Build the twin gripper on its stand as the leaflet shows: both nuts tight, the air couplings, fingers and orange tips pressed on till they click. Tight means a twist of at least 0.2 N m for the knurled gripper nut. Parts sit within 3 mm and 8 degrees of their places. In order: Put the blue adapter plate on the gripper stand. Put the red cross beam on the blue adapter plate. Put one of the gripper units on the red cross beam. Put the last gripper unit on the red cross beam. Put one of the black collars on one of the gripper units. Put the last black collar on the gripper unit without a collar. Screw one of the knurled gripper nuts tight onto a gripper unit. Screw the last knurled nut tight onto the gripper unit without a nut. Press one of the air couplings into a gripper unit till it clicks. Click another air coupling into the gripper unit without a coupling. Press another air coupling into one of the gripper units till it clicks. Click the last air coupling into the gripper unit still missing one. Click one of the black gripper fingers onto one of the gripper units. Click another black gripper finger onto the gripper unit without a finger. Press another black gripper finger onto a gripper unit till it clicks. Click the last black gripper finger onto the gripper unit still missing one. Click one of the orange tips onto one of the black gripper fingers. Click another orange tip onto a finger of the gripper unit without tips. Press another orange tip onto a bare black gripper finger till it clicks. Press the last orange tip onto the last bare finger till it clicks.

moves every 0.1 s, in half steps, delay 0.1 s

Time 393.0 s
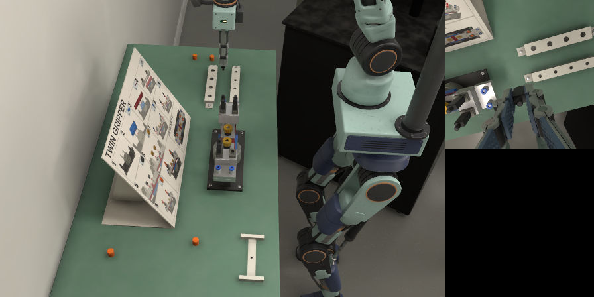C547 R507730556499600500507500600016e579616530

R516470400
R515476399498498499500
R514482396
R512488396
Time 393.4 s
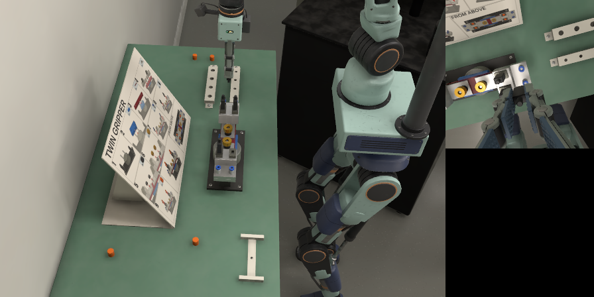C547 R510725534500600500506500600016e588613529

R510496395
R508504394
R505512395
R502522398
